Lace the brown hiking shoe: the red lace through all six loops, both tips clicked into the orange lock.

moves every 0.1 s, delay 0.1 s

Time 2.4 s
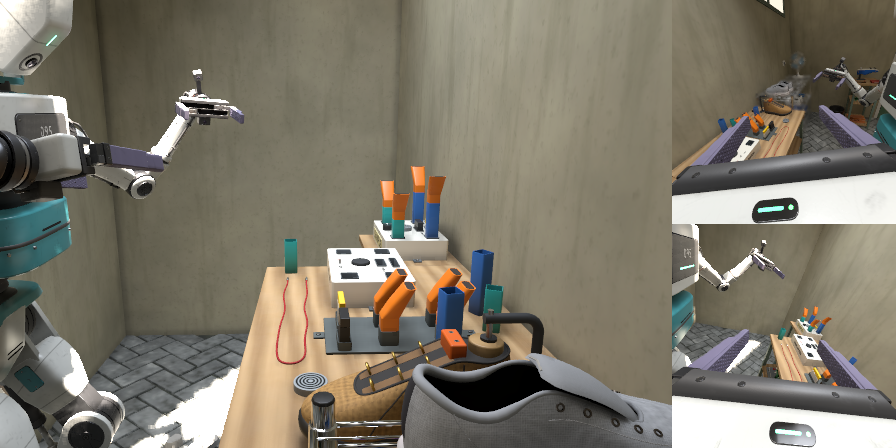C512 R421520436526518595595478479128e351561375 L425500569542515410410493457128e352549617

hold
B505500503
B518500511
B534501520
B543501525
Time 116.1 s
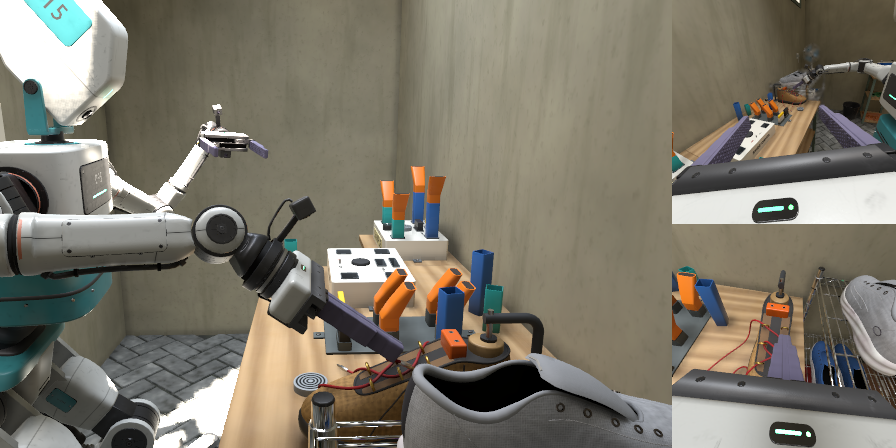C512 R524571393585552506507499400000e396531367 L439524581549515414414493449128e362573622

R502497498499497486500
R504498500499497487500
R504500501500498490500
R504501501501499494500
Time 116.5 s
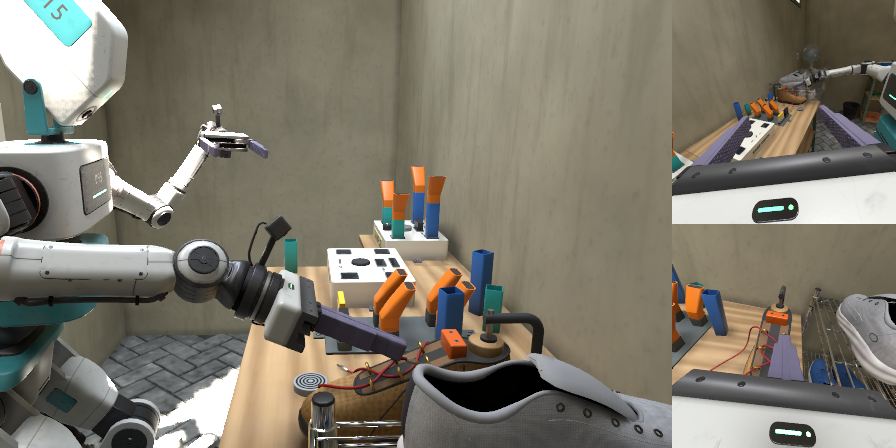C512 R525570393592538508510498401000e392534365 L439524581549515414414493449128e362573622

R504501501
R505502500
R505505500499500501500
R505508500499500502500
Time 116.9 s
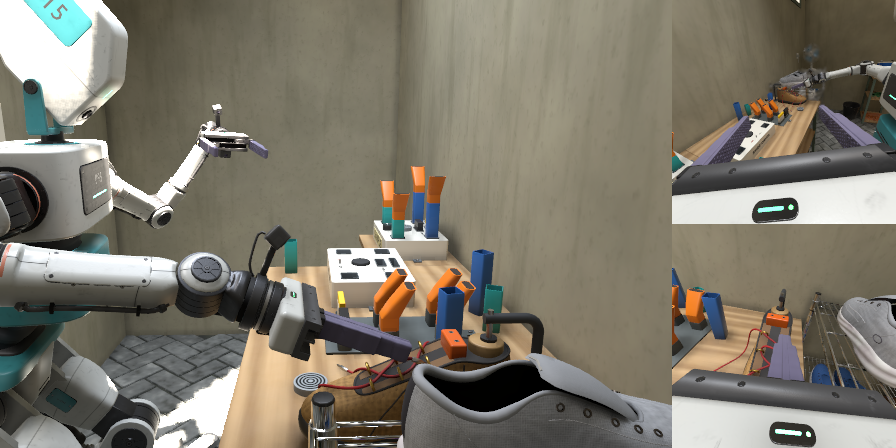C512 R527572393593536509510498401000e394534366 L439524581549515414414493449128e362573622

R506508500500500502500
R508506501500500502500
R511503503500499502500
R510501502
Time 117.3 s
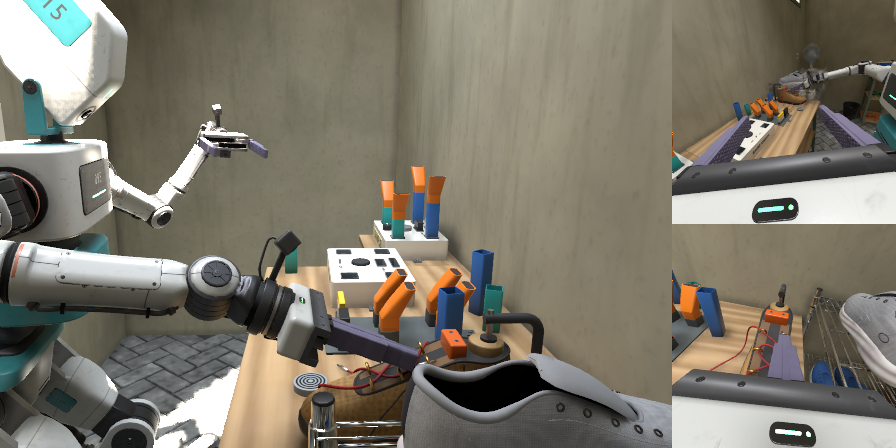C512 R530574394592539509511498401000e398533367 L439524581549515414414493449128e362573622

R505500500
R502501499
hold
hold
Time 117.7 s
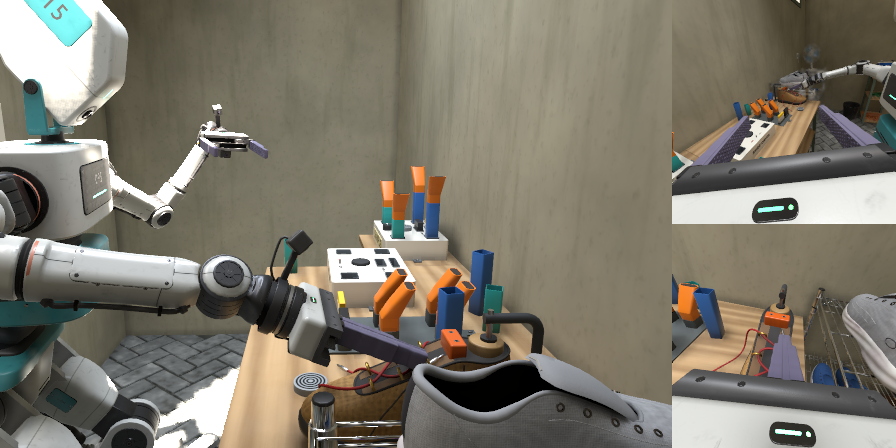C512 R532574393592539509511498401000e399532368 L439524581549515414414493449128e362573622

hold
hold
hold
R500500500500500500510
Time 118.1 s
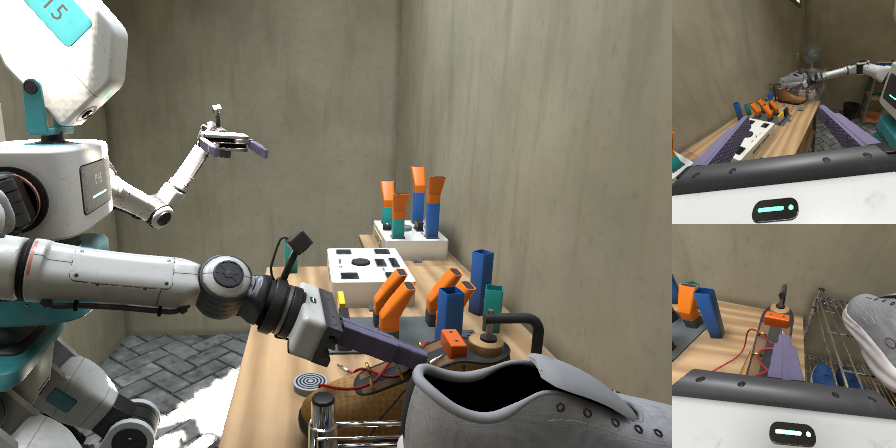C512 R532574393592539509511498401000e399532368 L439524581549515414414493449128e362573622

R500500500500500500509
hold
hold
R501500499500501501503
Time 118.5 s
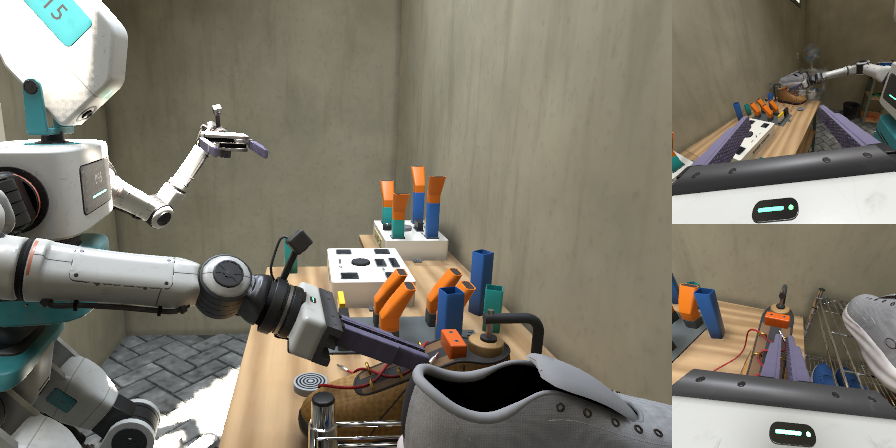C512 R532574393592539509510498401008e399532368 L439524581549515414414493449128e362573622

R502496499501503504500
R503491500501505508508e509488505
R504491501501504512500e514482508
R506494500500502513510
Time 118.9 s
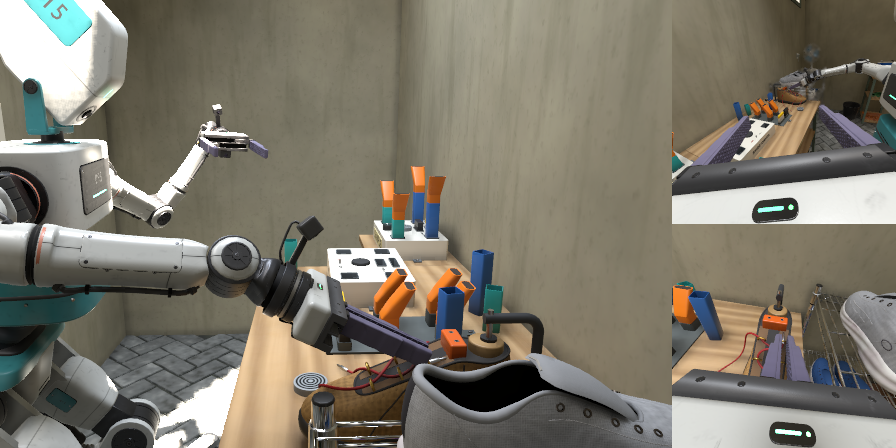C512 R533571393586552504505500400019e403528370 L439524581549515414414493449128e362573622

R506497500499500514500
R506497501500500514500
R508500501500500512500
R509505501500500510500
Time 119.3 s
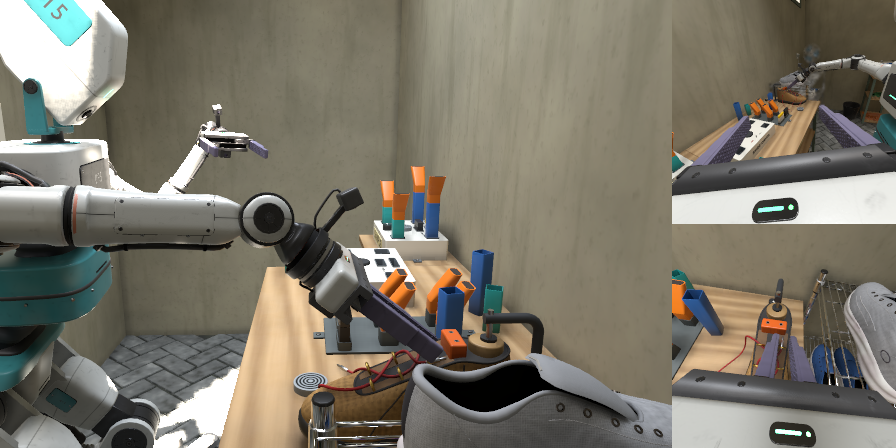C512 R537570394574567504506500400019e412522377 L439524581549515414414493449128e362573622

R506506500500500506500
hold
R500500500
hold
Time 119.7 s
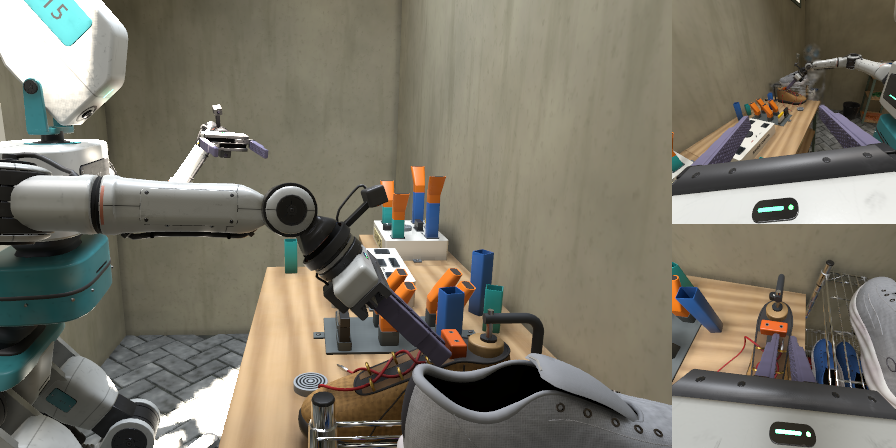C512 R538571394572570504506500400019e415521379 L439524581549515414414493449128e362573622

hold
R501502500500500500495
R502504500
R502504501
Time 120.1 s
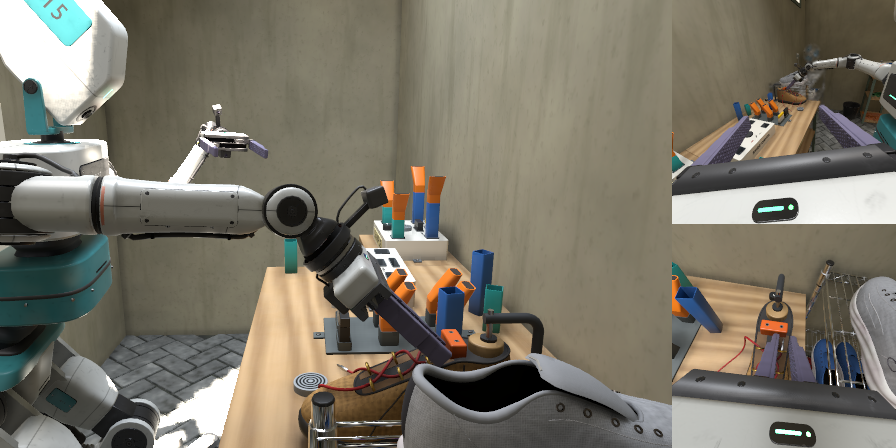C512 R538572394572570504506500400014e416521380 L439524581549515414414493449128e362573622

R501503500
R501502499500500501486
hold
hold
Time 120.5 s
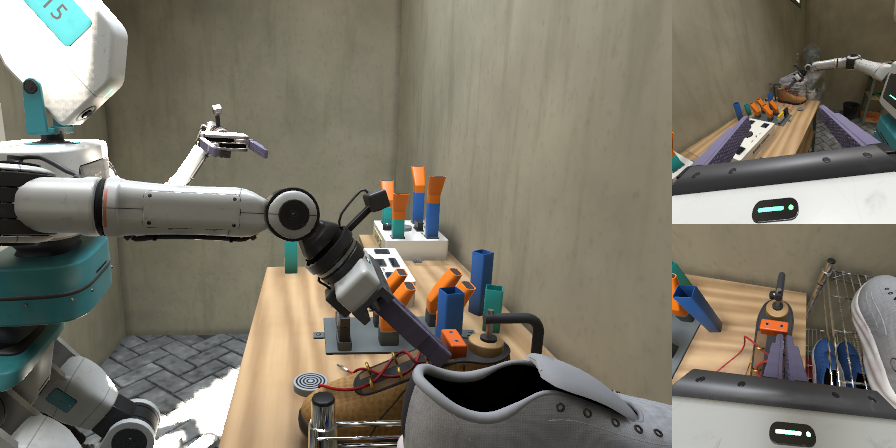C512 R538573394571570504506500400005e416522380 L439524581549515414414493449128e362573622

R501500500500500498500
R501498500500501492500
R501496500500501485500
R502494500500500483500
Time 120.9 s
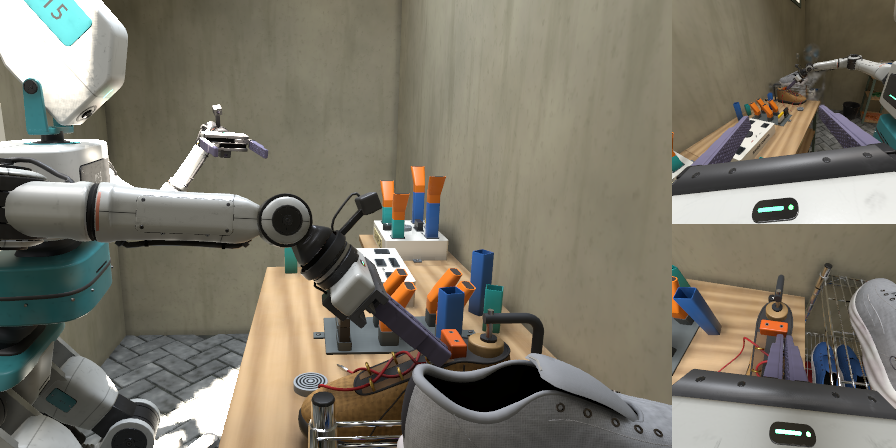C512 R538572394579561503505499400005e412523376 L439524581549515414414493449128e362573622

R501492501501499483500
R501491501501499484500
R500491502500499487500
R495487505499494494500
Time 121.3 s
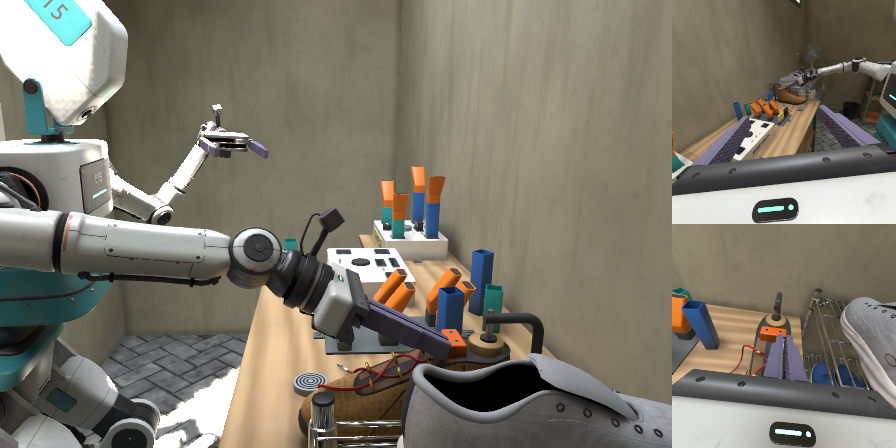C512 R539568394592540506507499400005e406529372 L439524581549515414414493449128e362573622

R491481507497490501500e489496495
R486480508496488505500e489496495
R475483514495484507500e485499493
R463483520494480508500e480502491
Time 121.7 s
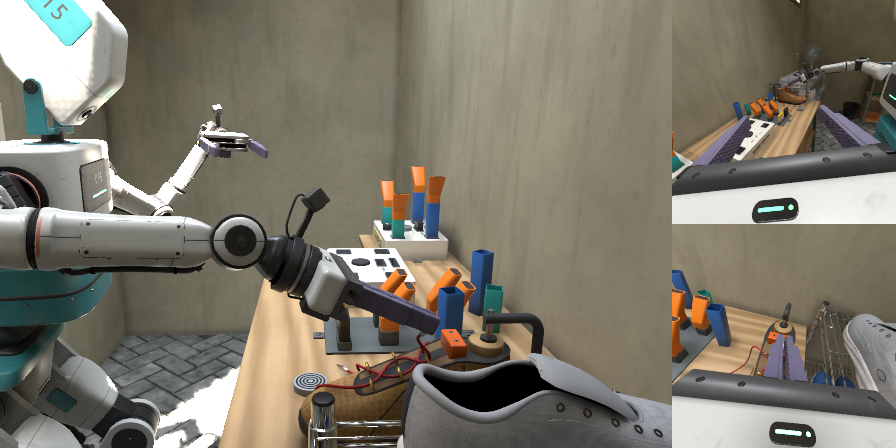C512 R532561398587546519524495403005e400527369 L439524581549515414414493449128e362573622

R455483525494477509500e480507491
R452483526494476510500e485503495
R451484525493476510500e490501496
R451482524493476510500e495498499
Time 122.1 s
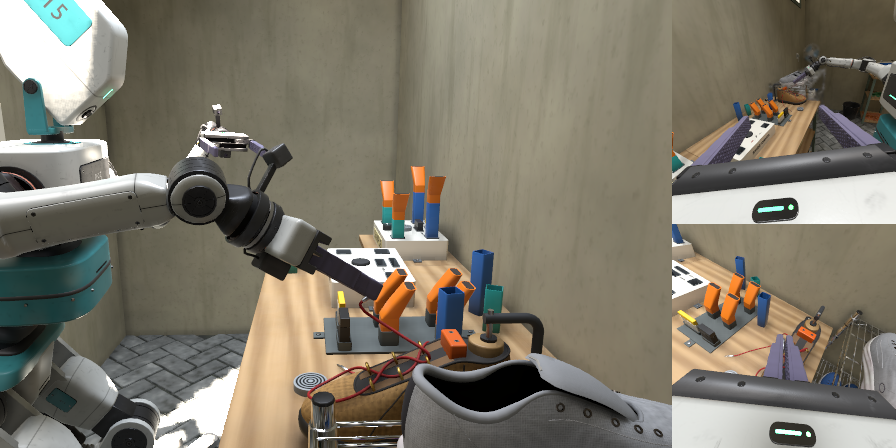C512 R508552409567561544560491421005e392529365 L439524581549515414414493449128e362573622

R450484523493476511500
R450483522493477510500
R450484522493477510500
R450484521493477511500
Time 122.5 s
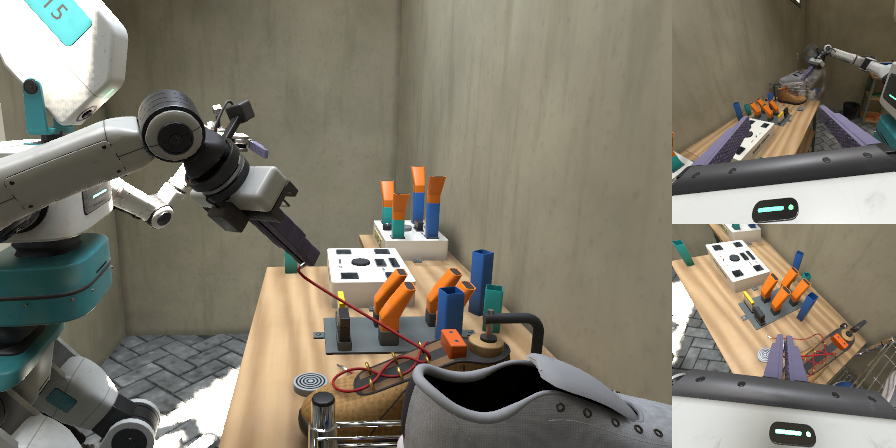C512 R489545417543572554582493444005e392527366 L439524581549515414414493449128e362573622

R454489518493477510500
R461498515492477508500
R475516509492477506500
R489533503492478503500
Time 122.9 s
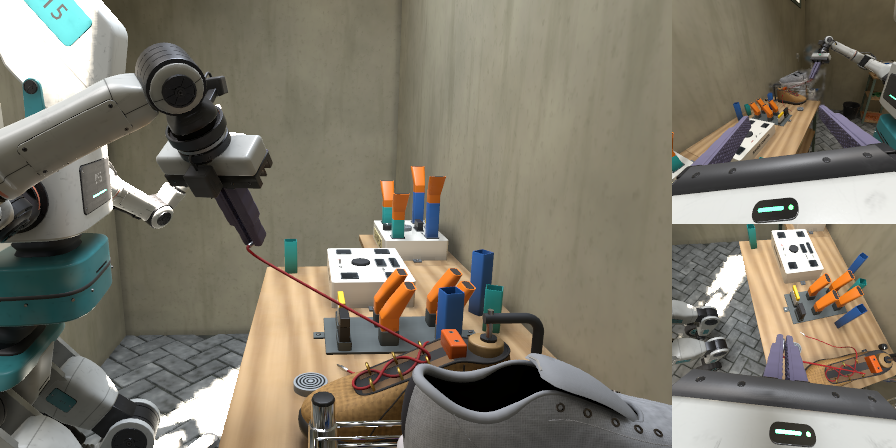C512 R471546423513583555598498481005e397523368 L439524581549515414414493449128e362573622

R499545498492479501500e514497506
R505551496492479500500e515497507
R507552495492479499500e517500508
R507553494491479499500e520501510
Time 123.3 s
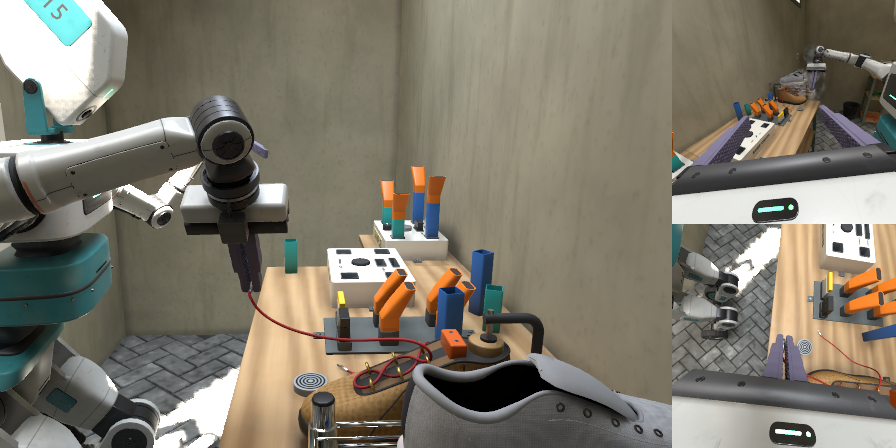C512 R473566422498588548599497510005e403522371 L439524581549515414414493449128e362573622

R507553495491479498500e520501511
R507553495492479498500
R507550495493480499500
R506547495493481499500
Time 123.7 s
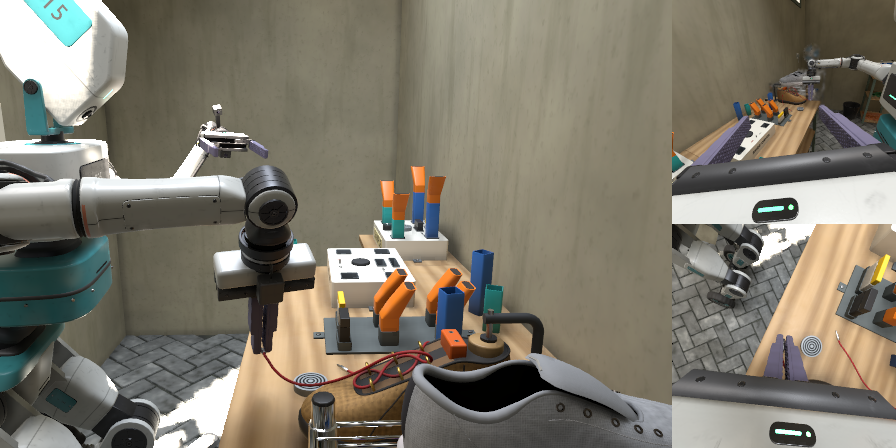C512 R476589420486593534591499541005e413524377 L439524581549515414414493449128e362573622

R503539498494486498500
R499529502496491499500
R498516502
R500506501500499499511
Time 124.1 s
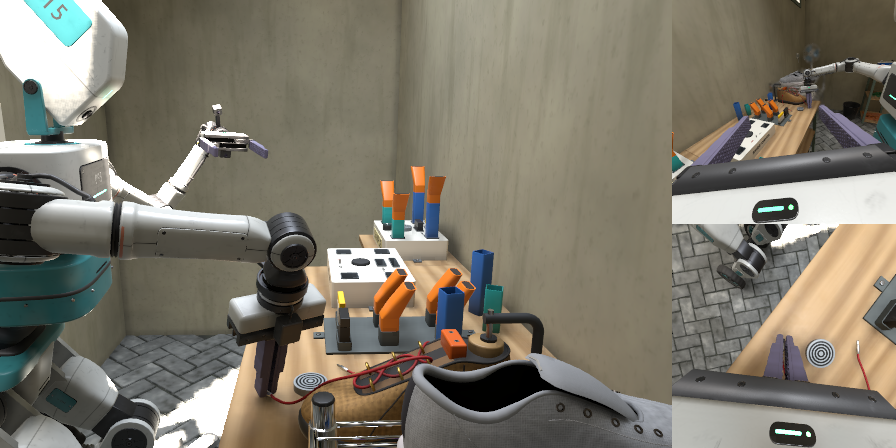C512 R476602420482595526584501555005e417527380 L439524581549515414414493449128e362573622

R500501500
R500500500500500500500
hold
R500498501500501500504
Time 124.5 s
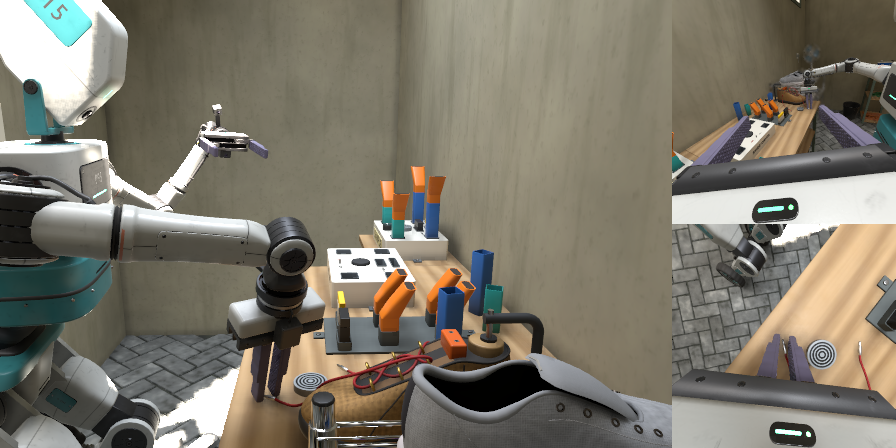C512 R476603420483595526584500555020e417527380 L439524581549515414414493449128e362573622

R503491503500509500500
R508484506499519500500
R512486509499529500500e495491497
R516493511499536500500
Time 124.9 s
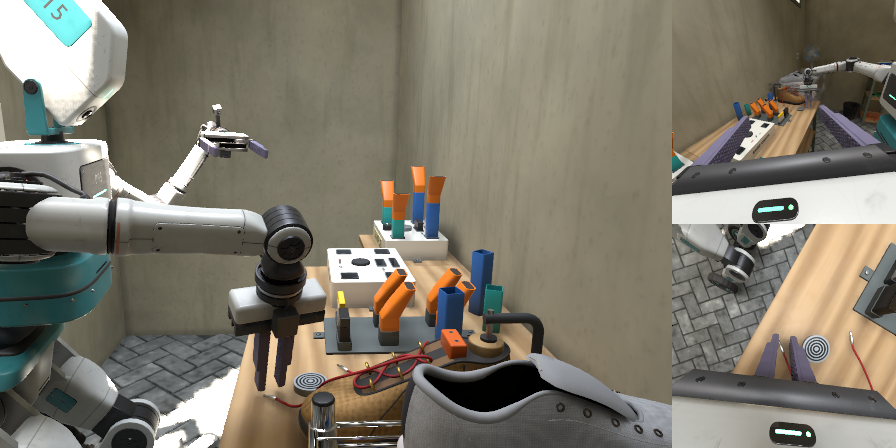C512 R480598423490595529595500531020e416525379 L439524581549515414414493449128e362573622

R517498512498539501500
R517499511498539501500
R517498510499539500500
R516498510499540500500
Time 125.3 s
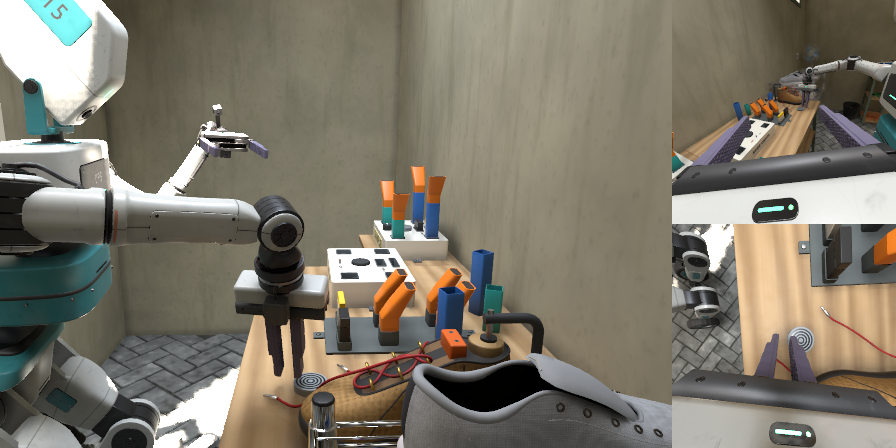C512 R487597428506596527596501472020e415523379 L439524581549515414414493449128e362573622

R516498509498540501500e505490506
R516499509498540502500
R515500508499540503500
R515501508500541504504
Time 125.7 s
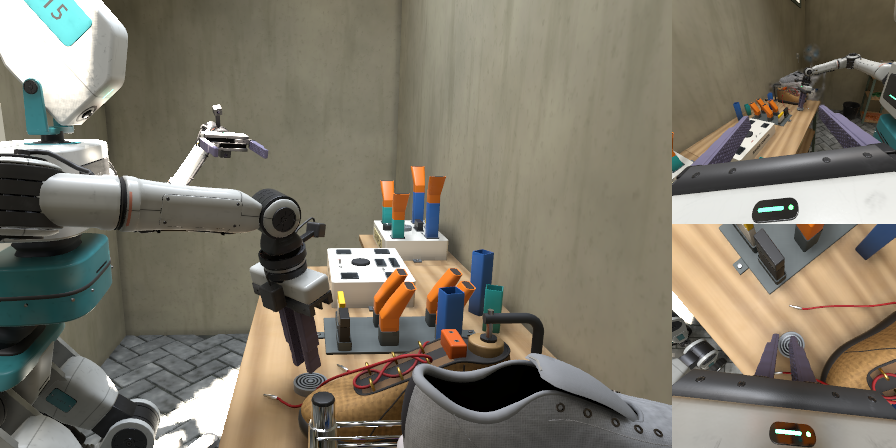C512 R494597432517597517562502422020e418519383 L439524581549515414414493449128e362573622

R515501507500541505500
R514501507500541506506e521489525
R513502507500541507500e522492528
R513502508500541507508e522502527
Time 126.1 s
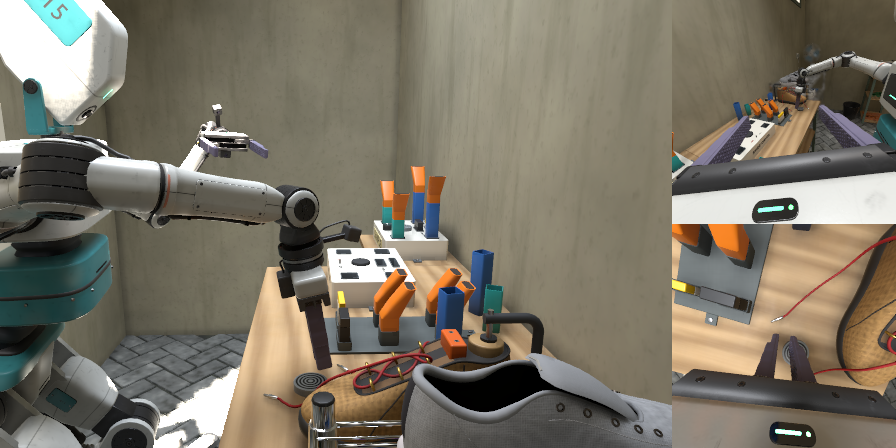C512 R500597436515599506504505400026e427515394 L439524581549515414414493449128e362573622

R513503508501541508500
R513502508501540508500
R512502509500540507500
R512502509500538507500
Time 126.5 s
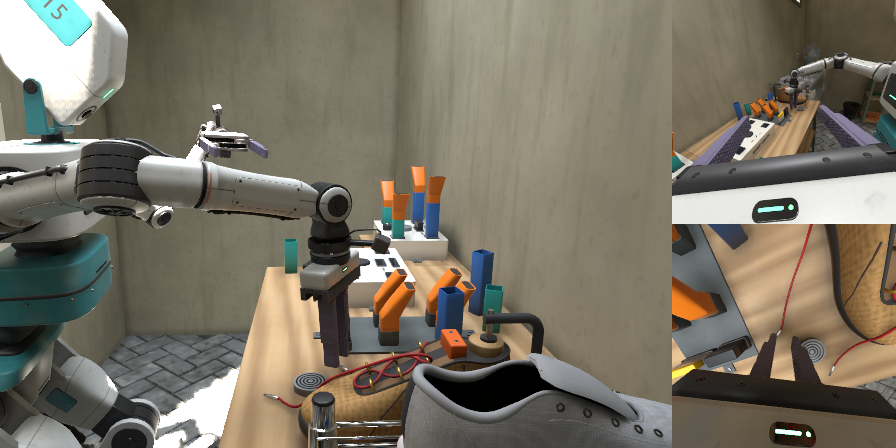C512 R506598440502600500438501421028e436518408 L439524581549515414414493449128e362573622

R508502505501525504500
R503501502500509501503
hold
R500500500500500500500
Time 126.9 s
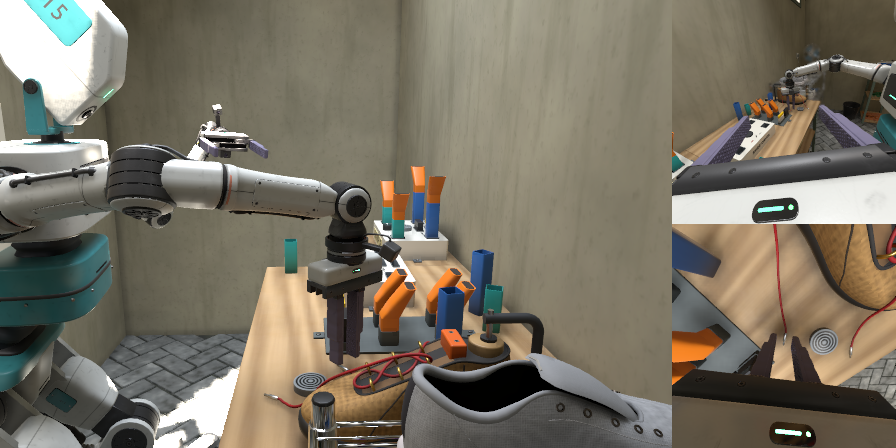C512 R507599441500600500427500432031e439520414 L439524581549515414414493449128e362573622

hold
hold
hold
hold
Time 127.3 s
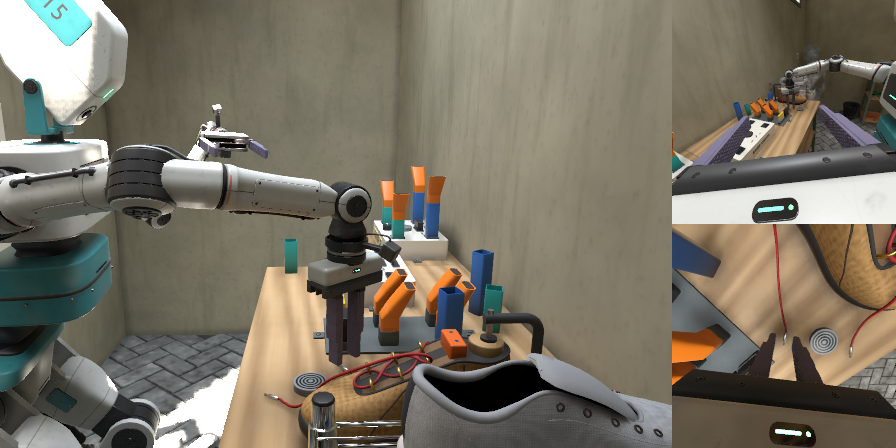C512 R507599441500600500427500432031e439520413 L439524581549515414414493449128e362573622

R502508496500500500483
R504516493
R503514494
R502507498
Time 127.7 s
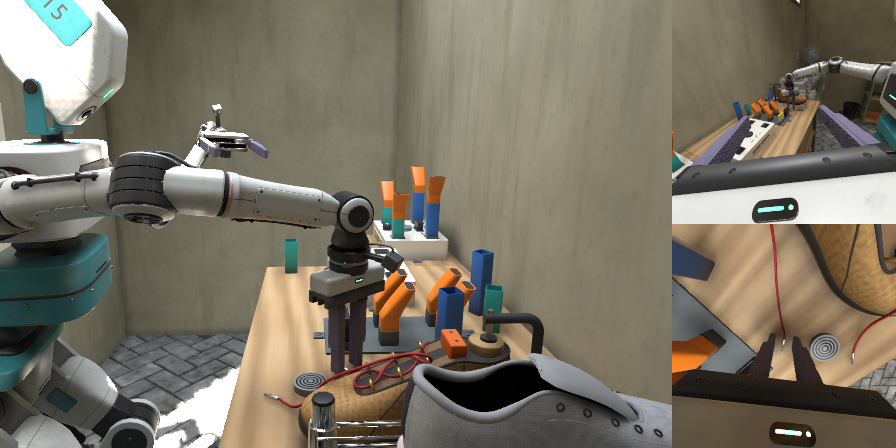C512 R508604439499600500427500432017e439523414 L439524581549515414414493449128e362573622

R501502500500500499473
hold
hold
hold
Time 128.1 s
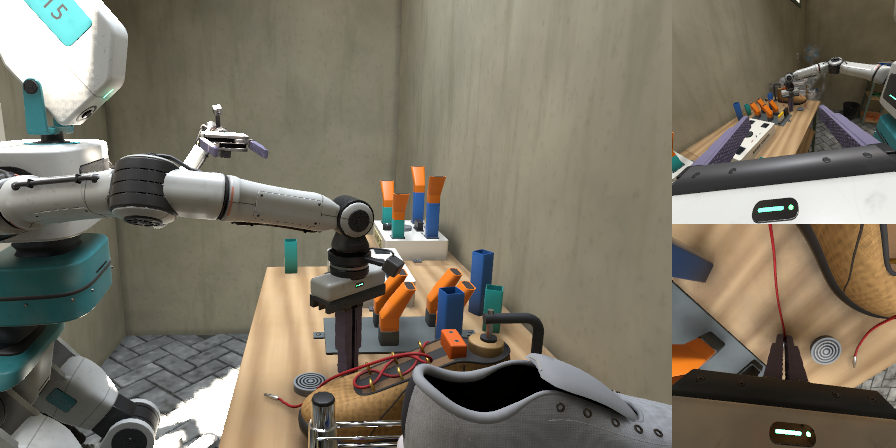C512 R509604439500600500427500432005e439523414 L439524581549515414414493449128e362573622

Re500504498
Re500512495
Re500517494
Re500517495
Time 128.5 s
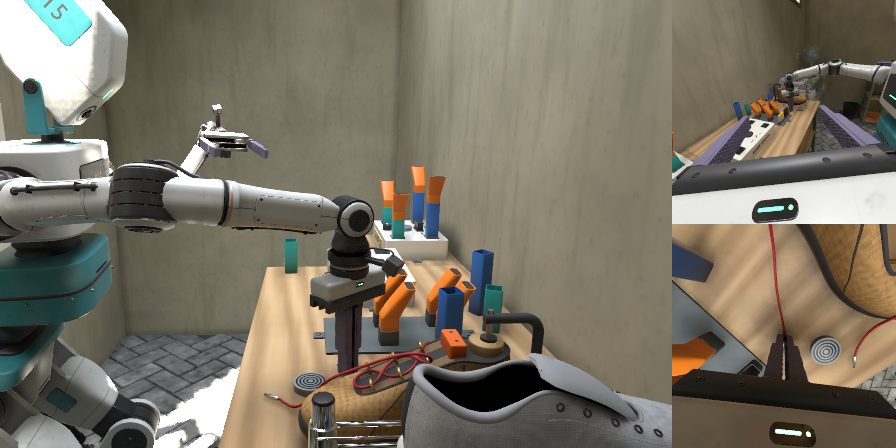C512 R509604439500600500427500432005e439527412 L439524581549515414414493449128e362573622

Re501516497
Re501515498
Re500516499 Le500500500
Re500516499 Le501500500
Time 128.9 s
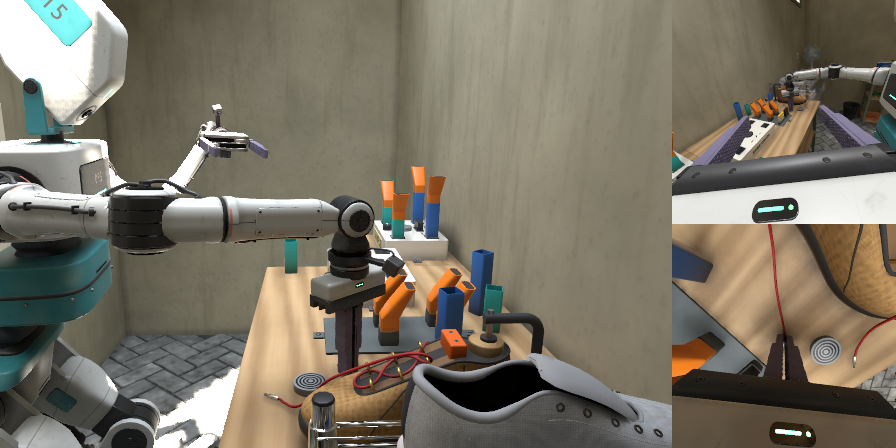C512 R509604439500600500427500432005e439534411 L439524581549515414414493449128e362573622

Re499516500
Re501515502
R500501501e500516503
Re500517504
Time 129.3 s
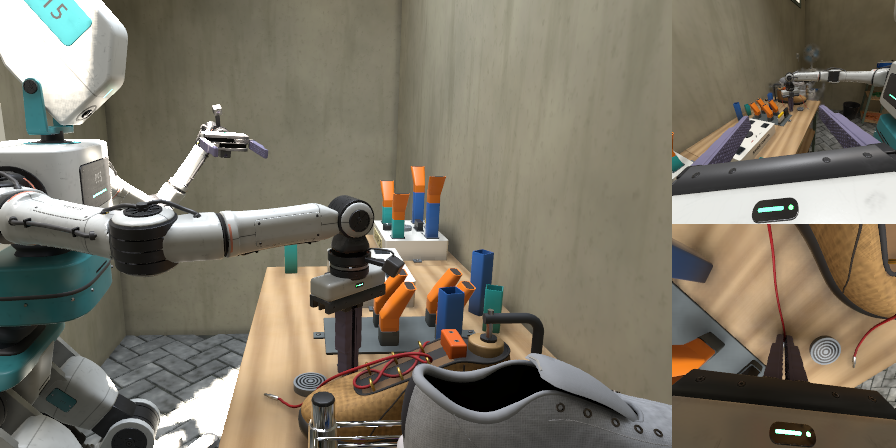C512 R509604439500600500427500432005e439541411 L439524581549515414414493449128e362573622

Re500517505
Re500517506
Re500516507
Re500515508
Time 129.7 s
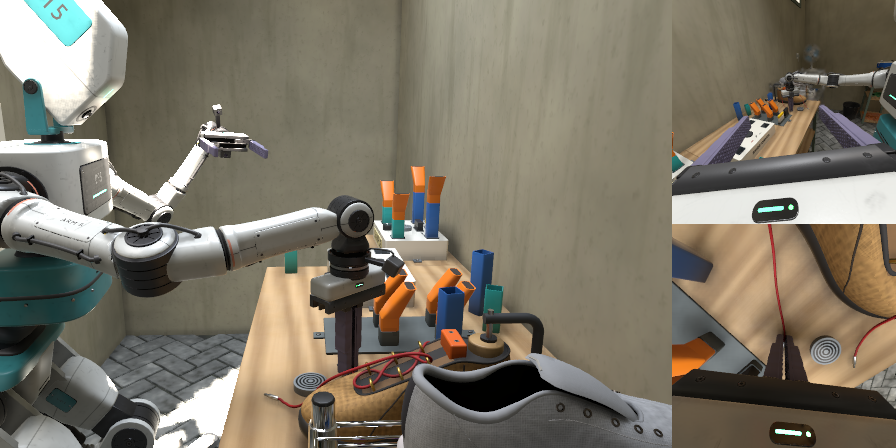C512 R509604439500600500427500432005e439549414 L439524581549515414414493449128e362573622

R500498500499498499500e500512506
R501485499497489496500e498502496
R503473498495480491500
R504470498493477486500
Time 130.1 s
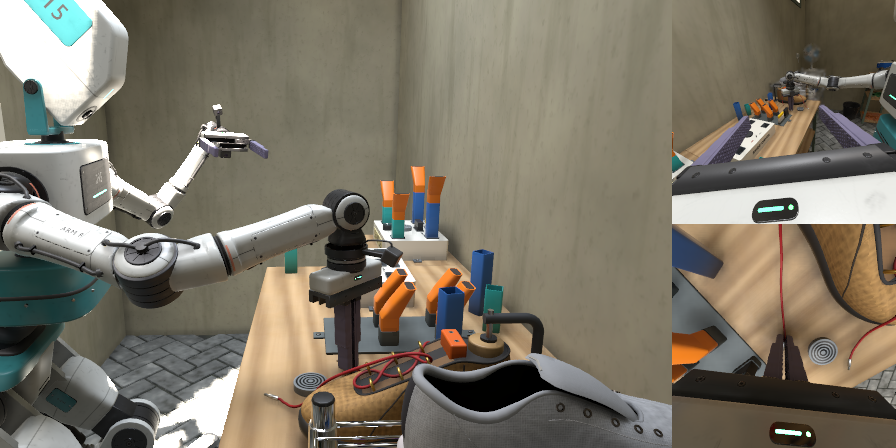C512 R509598439508600497439502421005e438551412 L439524581549515414414493449128e362573622

R504475497492477484500
R504478497491478483500
R505478497491479482500
R507476495493480481500
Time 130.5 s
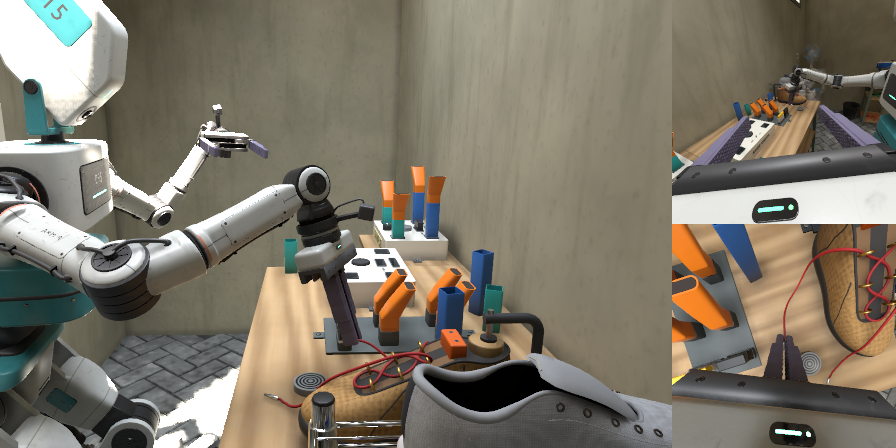C512 R512586437540591492474503404005e432551399 L439524581549515414414493449128e362573622

R509474492494481480500
R512472487495484480500
R516470483497487479500
R519468479499489478500
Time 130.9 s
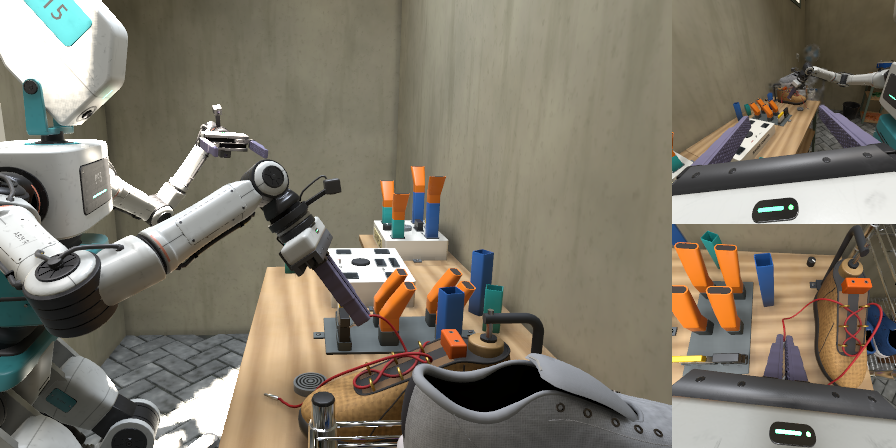C512 R517574432565576498495502400005e421550386 L439524581549515414414493449128e362573622

R520466476501490478500
R520465475501491477500
R519465475501491477500
R520468475500492477500
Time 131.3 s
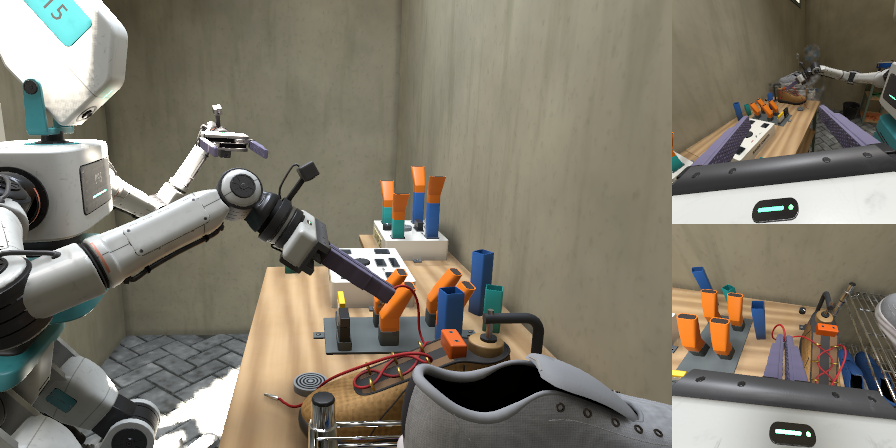C512 R526559421586550510511502401005e408548374 L439524581549515414414493449128e362573622

R521474474500495477500
R523487472501500477500
R524499473501503478500e495524503
R522507480501504482500e502539512
